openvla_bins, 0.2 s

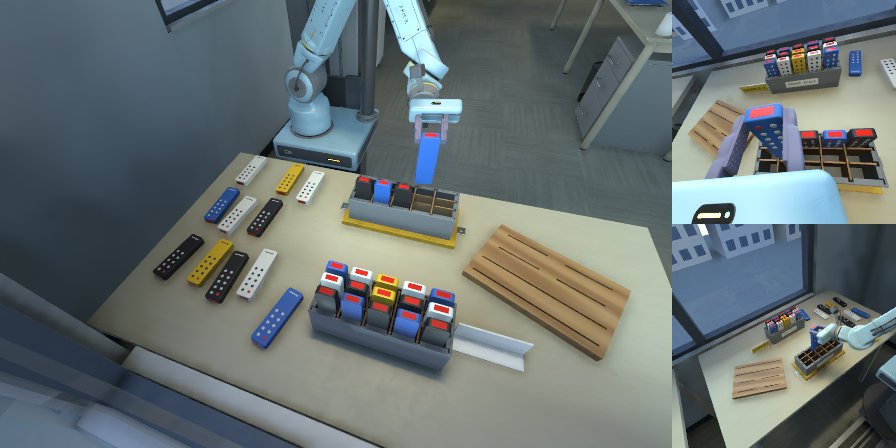R 177 -182 633, -16 91 -38, -97 -9 21, 39. Base. Camera 624, -5 -66 -75

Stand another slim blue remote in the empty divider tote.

138 130 129 119 133 147 0 128 128 128
